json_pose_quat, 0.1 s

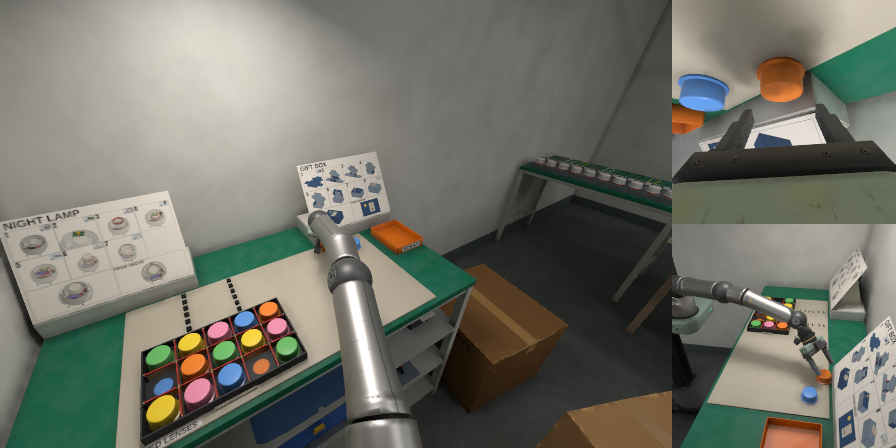R 850 -355 75, 57 -40 -72, 58 81 0, 80. Base. Camera 10 103 709, 73 -45 -52, -52 -85 0
{"arm": {"position": [0.850, -0.355, 0.075], "rotation": [0.358, 0.284, 0.882, -0.114], "gripper": 0.080}, "base": [0.000, 0.000, 0.000]}

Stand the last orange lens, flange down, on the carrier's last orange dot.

{"arm": {"position": [0.849, -0.354, 0.073], "rotation": [0.358, 0.285, 0.882, -0.115]}}
